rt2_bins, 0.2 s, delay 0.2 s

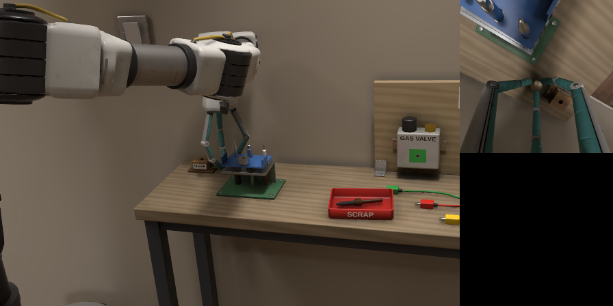R 676 -51 24, 0 0 -100, -23 97 0, 22, tips 0 -17 199, 15 9 199, -15 9 199. Base. Camera -429 -867 597, 75 55 -37, 55 -83 -10

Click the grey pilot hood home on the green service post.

0 126 125 165 128 128 128 245 128 128 128 128 128 128 128 128 128 128 128 128
